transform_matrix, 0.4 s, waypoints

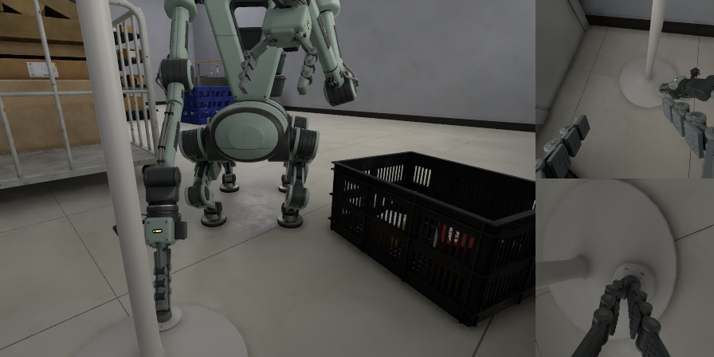R 667 -130 75, 42 6 -90, -89 -15 -43, 10. L 585 87 478, 54 -20 -82, -34 -94 0, 100. Camera 1146 105 487, -95 -4 -31, -4 100 -1
right matrix: 0.159 -0.891 0.425 0.667 -0.987 -0.148 0.061 -0.130 0.009 -0.429 -0.903 0.075; gripper: 0.010
left matrix: 0.769 -0.341 0.541 0.585 -0.276 -0.940 -0.199 0.087 0.577 0.004 -0.817 0.478; gripper: 0.100

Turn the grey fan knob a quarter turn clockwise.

right matrix: 0.158 -0.892 0.424 0.666 -0.987 -0.146 0.059 -0.132 0.009 -0.428 -0.904 0.074; gripper: 0.022
